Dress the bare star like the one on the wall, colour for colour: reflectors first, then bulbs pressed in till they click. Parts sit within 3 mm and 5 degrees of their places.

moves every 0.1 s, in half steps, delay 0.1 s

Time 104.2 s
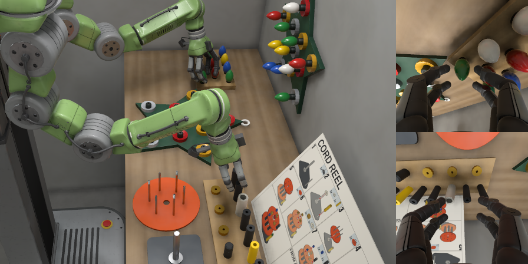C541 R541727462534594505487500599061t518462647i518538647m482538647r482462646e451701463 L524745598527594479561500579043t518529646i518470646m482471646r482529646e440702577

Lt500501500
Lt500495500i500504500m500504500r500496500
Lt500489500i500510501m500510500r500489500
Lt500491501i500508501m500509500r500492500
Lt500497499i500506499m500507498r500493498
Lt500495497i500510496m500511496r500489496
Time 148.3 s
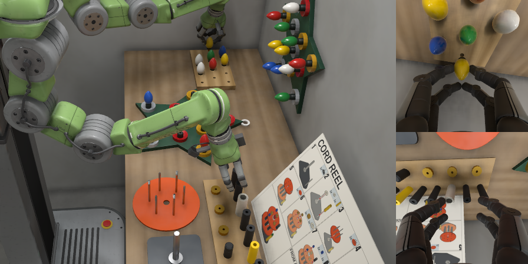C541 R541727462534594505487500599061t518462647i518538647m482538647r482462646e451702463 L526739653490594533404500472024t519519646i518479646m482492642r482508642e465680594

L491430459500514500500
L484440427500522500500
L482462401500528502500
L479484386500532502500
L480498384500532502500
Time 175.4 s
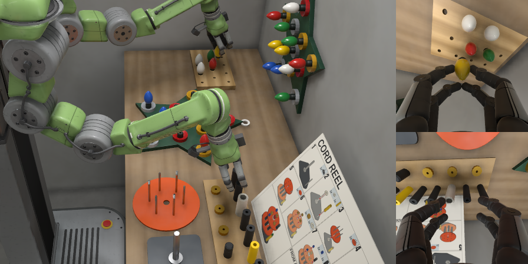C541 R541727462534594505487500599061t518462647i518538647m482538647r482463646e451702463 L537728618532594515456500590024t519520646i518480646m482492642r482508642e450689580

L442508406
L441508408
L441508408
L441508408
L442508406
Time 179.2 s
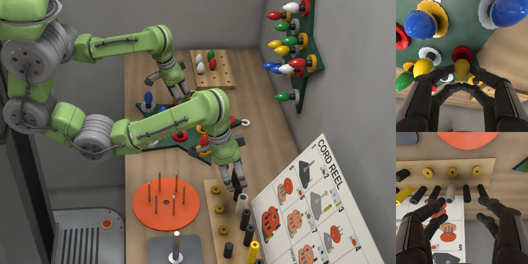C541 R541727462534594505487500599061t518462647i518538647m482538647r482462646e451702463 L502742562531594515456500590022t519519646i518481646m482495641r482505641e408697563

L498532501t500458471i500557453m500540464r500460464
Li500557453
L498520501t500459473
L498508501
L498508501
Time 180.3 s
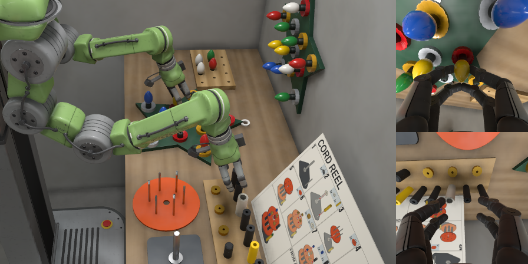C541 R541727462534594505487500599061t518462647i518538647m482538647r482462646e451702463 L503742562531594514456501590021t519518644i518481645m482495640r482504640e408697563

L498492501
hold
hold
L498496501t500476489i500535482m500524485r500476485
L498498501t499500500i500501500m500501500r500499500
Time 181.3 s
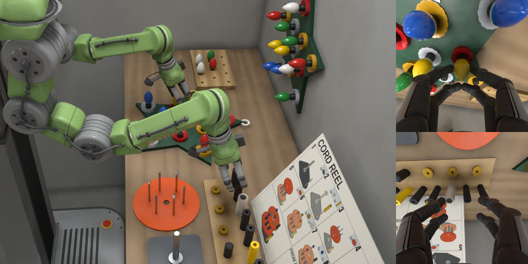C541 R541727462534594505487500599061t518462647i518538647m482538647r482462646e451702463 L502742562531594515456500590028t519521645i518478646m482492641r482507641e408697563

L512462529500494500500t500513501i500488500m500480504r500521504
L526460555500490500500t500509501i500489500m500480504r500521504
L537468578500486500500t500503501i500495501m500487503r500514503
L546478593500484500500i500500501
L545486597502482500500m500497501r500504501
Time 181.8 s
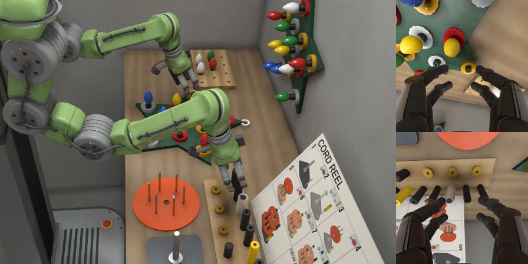C541 R541727462534594505487500599061t518462647i518538647m482538647r482462646e451702463 L508734573530594516451500587051t518533646i518466646m482472646r482528646e415695563

L542492600502482500500m500498500
L538494601502482500500
L536496603500482498500
L531496604500482498500
L527496603502482499500
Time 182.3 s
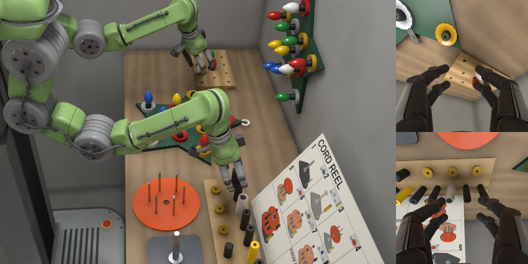C541 R542727462534594505487500599061t518462647i518538647m482538647r482462646e451702463 L518732596526594520439500579049t518532647i518468647m482468647r482532647e430693567

L527494603502482499500
L527496605502480499500
L527496605500480500500
L526500600502482500500
L525504588502484499500
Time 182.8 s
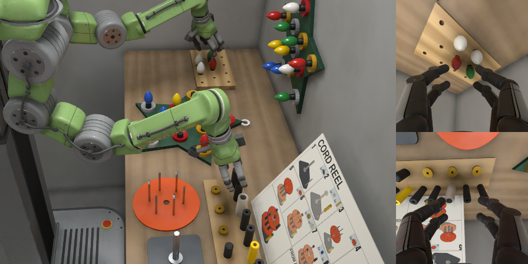C541 R541727462534594505487500599061t518462647i518538647m482538647r482462646e451702463 L526732625522594525426500567049t518532647i518468647m482468647r482532647e444690578

L519516560502488499500
L512522529
L504518509
L500506500
hold
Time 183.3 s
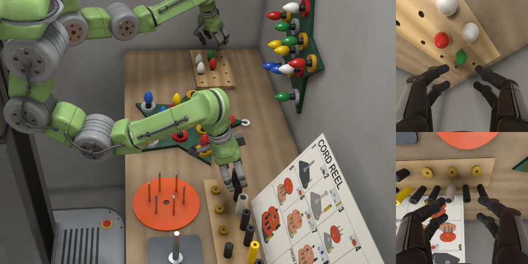C541 R541727462534594505487500599061t518462647i518538647m482538647r482462646e451702463 L531735640520594527420500561049t518532647i518468647m482468647r482532647e451688585

hold
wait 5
L499498498
hold
hold
hold
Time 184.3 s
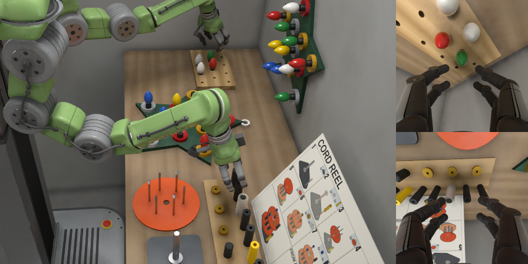C541 R541727462534594505487500599061t518462647i518538647m482538647r482462646e451702463 L531735639521594527421500561049t518532647i518468647m482468647r482532647e451688585

L499524498t500494500i500506500m500505500r500494500
L500548498t500489500i500512500m500511500r500489500
L500552498t500488500i500513500m500512500r500488500
L500534498i500508500m500508500r500493500
L499516498t500496499i500506498m500506498r500494498
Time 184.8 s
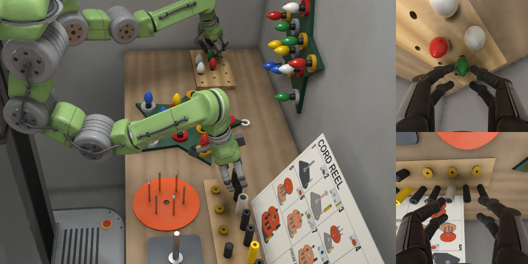C541 R541727462534594505487500599061t518462647i518538647m482538647r482462646e451702463 L532744639520594527421500561027t518521647i518478647m482478647r482522647e451690585

Lt500493498i500511496m500510497r500489497
Lt500490497i500515495m500512496r500487496
Lt500490497i500513496
L498494500t500489497i500514496m500507498r500493498
L498488500m500503499r500497499
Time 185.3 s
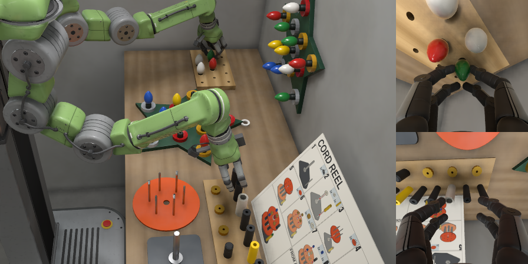C541 R541727462534594505487500599061t518462647i518538647m482538647r482462646e451702463 L531745639520594527421500561023t518520647i518481646m482491643r482508643e451691584

L498482500
L498480500
L498476500
L498470500
L498464500
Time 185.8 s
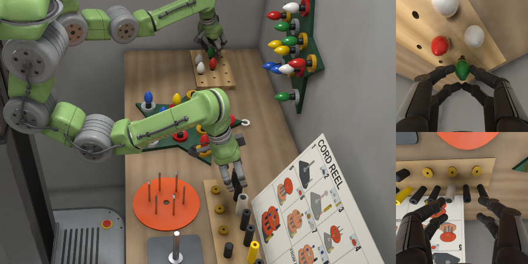C541 R541727462534594505487500599061t518462647i518538647m482538647r482462646e451702463 L531741639521594527421500561023t518519647i518480647m482492642r482507643e451690584

L499458496
L496442481500506500500
L495432460500512500500
L490444430500520500500
L489468405500526500500
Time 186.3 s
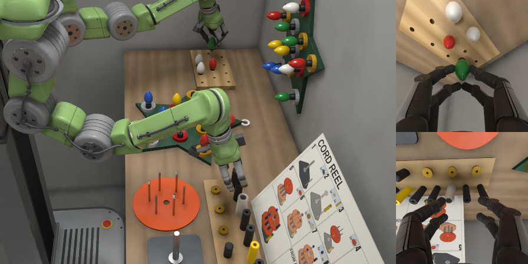C541 R541727462534594505487500599061t518462647i518538647m482538647r482462646e451702463 L531727634522594526424500565023t518519647i518480647m482492642r482507643e450686583

L486490392498530500500
L487502390498530501500e464520459
L487510390500530502500e464522461
L488514391500530502500e467520464
L488512393498530500500
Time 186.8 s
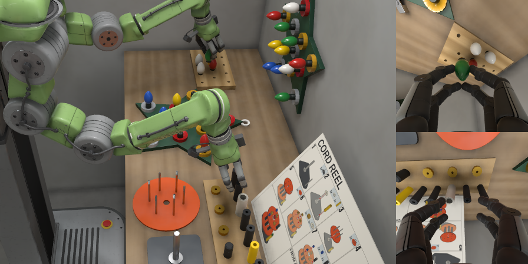C541 R541727462534594505487500599061t518462647i518538647m482538647r482462646e451702463 L528726609528594521441500581023t518519647i518480647m482492642r482507643e441690573

L488514391498530500500
L488512391498530500500
L487514390500530502500
L486514392500530502500
L488514394498530500500
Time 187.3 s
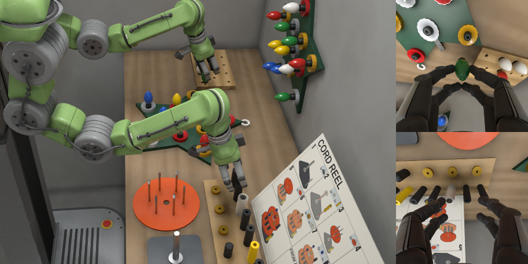C541 R541727462534594505487500599061t518462647i518538647m482538647r482462646e451702463 L526729578532594512466499594023t518519647i518480647m482492642r482507643e432693565

L489516399498530500500
L488518409498526500500
L491524440498518500500
L496526474
L499520496
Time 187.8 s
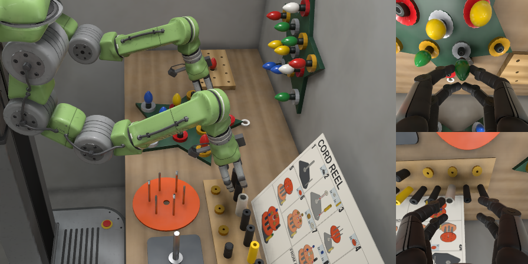C541 R541727462534594505487500599061t518462647i518538647m482538647r482462646e451702463 L523734557534594505486500599023t518519647i518480647m482492642r482507643e428695561

L500508500
hold
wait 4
L497498503
hold
hold
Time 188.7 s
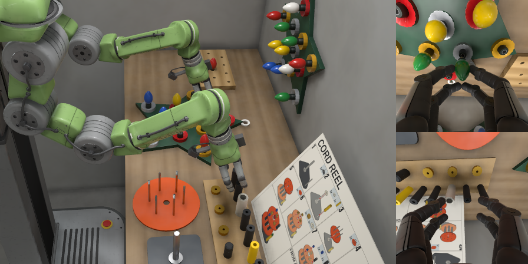C541 R541727462534594505487500599061t518462647i518538647m482538647r482463646e451702463 L524736557534594504486500599023t518519647i518480647m482492642r482507643e427696561

hold
L496506499505500505500
L496514499508500508500
L496518499
L496520499
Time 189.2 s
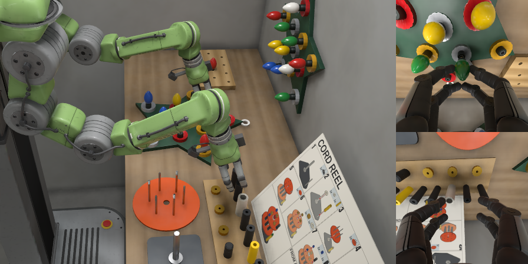C541 R541727462534594505487500599061t518462647i518538647m482538647r482462646e451702463 L523738557531595507486497599023t518519647i518480647m482492642r482507643e429696561

L498514500
hold
hold
hold
L498512501t500479490i500529487m500515492r500485492
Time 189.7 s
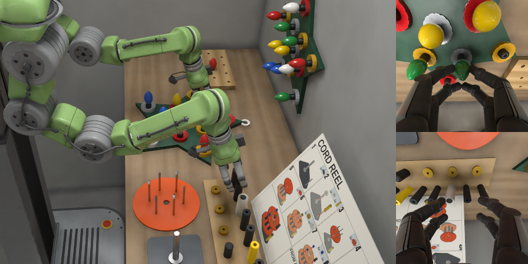C541 R541727462534594505487500599061t518462647i518538647m482538647r482462646e451702463 L523741557531595508486496599023t518519647i518480647m482492642r482507643e429697561

L498524501t500465479i500547469m500533477r500468476
L496530501t500457468i500556452m500541462r500459461
L496536501t500458469m500540463r500460462
L498534501t500459471m500539465r500460464
hold
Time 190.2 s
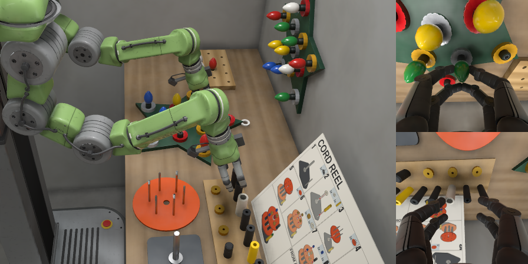C541 R541726462534594505487500599061t518462647i518538647m482538647r482462646e451702463 L523742557532594508486496599020t518517645i518481645m482495640r482504640e429697561

L496522501
L496512501
L495510503
hold
L496510501
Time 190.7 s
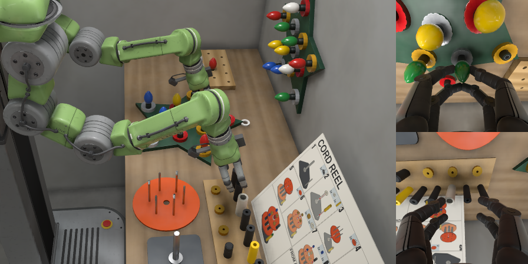C541 R541727462534594505487500599061t518462647i518538647m482538647r482462646e452702463 L523742557531595508486496599020t518518644i518482645m482495640r482504640e429697561

hold
L496508501
L496500501
L496494501
L496492501
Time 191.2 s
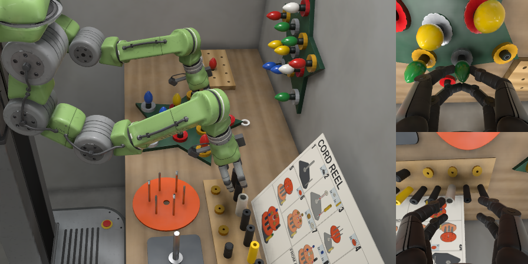C541 R541727462534594505487500599061t518462647i518538647m482538647r482462646e451702463 L523742557531595508486496599020t518518644i518482645m482495640r482504640e429697561

hold
hold
L496496501t500476489i500534482m500523485r500476485
L498498501t500500499i500501500m500501500r500499500
Lt500501500i500499500m500499500r500501500
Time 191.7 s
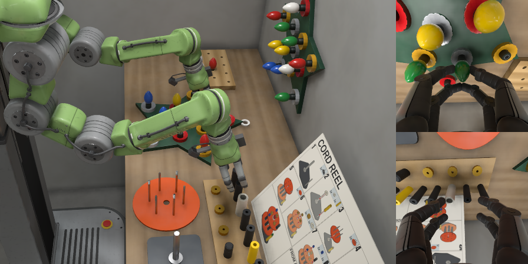C541 R542727462534594505487500599061t518462647i518538647m482538647r482462646e451702463 L523742557531595508486496599020t518518644i518482645m482495640r482504640e428697561

Lt500501500
Lt500501500i500500499m500499500r500501500
L498494501t500502500i500499500m500499500r500501500
L498470508500502500500t500511501i500492500m500485503r500515503
L498444516500504500500t500513501i500488501m500480504r500521504
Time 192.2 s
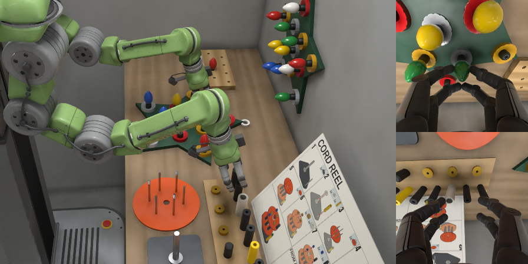C541 R541727462534594505487500599061t518462647i518538647m482538647r482462646e451702463 L523742557531595508486496599026t518520645i518478645m482493641r482507642e428697561

L500428543500506500500t500509501i500489501m500480504r500520504
L504428571498510500500t500503501i500495501m500487503r500513503
L506446596499512498500m500493501r500507501
L507470610499514498500i500501500m500496501
L508488617498516500500r500502500
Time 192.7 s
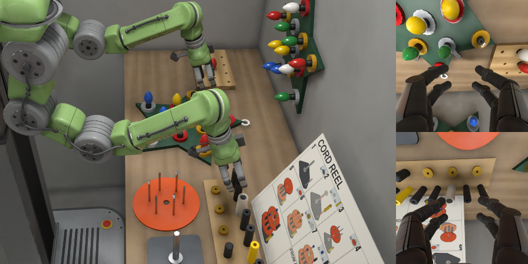C541 R541727462534594505487500599061t518462647i518538647m482538647r482462646e451702463 L524726570532595505493497600049t518532646i518467647m482470646r482529647e431692564

L508494617498516500500
L508496617500514498500r500501500
L508498617500514498500
L508500615500514498500
L513508612499514498500
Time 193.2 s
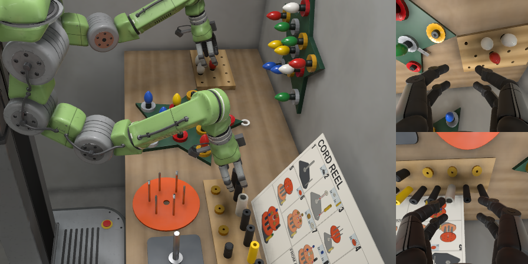C541 R541727462534594505487500599061t518462647i518538647m482538647r482462646e451702463 L527725600533594498507499600048t518532647i518467647m482468647r482531646e438690574

L521528597500512498500
L527544578500510498500
L527546543500506498500
L520536513
L509522496
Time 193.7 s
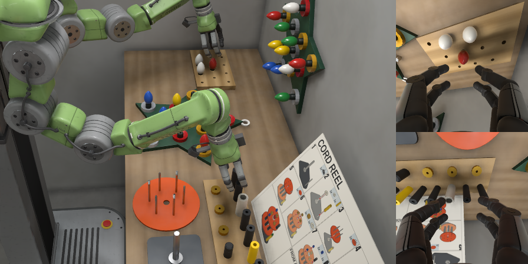C541 R541727462534594505487500599061t518462647i518538647m482538647r482462646e451702463 L532731622533594493517501598048t518532647i518467647m482468647r482532646e448689586

L501508494502500500500
hold
hold
hold
hold
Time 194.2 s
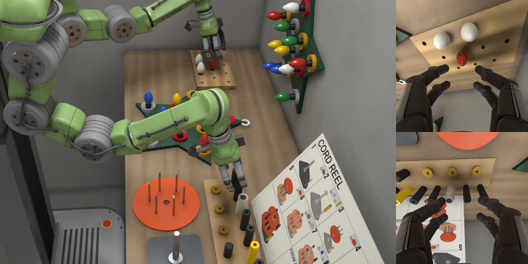C541 R541727462534594505487500599061t518462647i518538647m482538647r482462646e451702463 L534735622533594494518500598048t518532647i518468647m482468647r482532646e449690586

hold
L499498498
hold
L499498498
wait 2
L500524498t500495500i500506500m500506500r500495500
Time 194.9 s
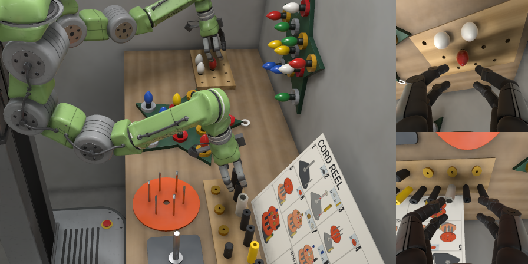C541 R541727462534594505487500599061t518462647i518538647m482538647r482463646e451702463 L534735622533594494518500598048t518532647i518468647m482468647r482532646e449690586

L500548498t500489500i500511500m500511500r500489500
L499552498t500488500i500512500m500512500r500488500
L498534500t500492500m500507500r500492500
L498516500t500496499i500506498m500507498r500494499
Lt500493498i500511497m500511497r500490497
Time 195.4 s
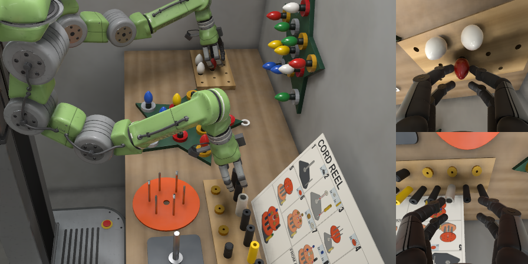C541 R541727462534594505487500599061t518462647i518538647m482538647r482462646e451702463 L535745622533594494518500598026t518520647i518478647m482480647r482520646e448694585

Lt500491496i500514495m500514495r500488495
Lt500491497i500513496
L498494500t500490497i500514496r500494498
L498488500
L498482500m500501500
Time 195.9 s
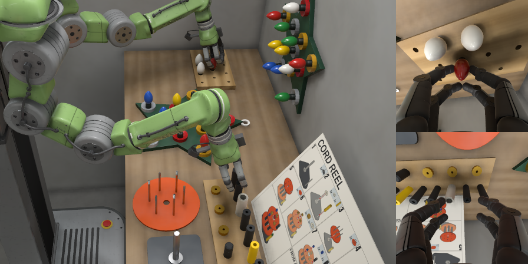C541 R541727462534594505487500599061t518462647i518538647m482538647r482462646e451702463 L535745622533594494518500598024t518519646i518480646m482493642r482509642e448694585

L498478500
L498474500
L499472498
L499464498
L496462493500502500500
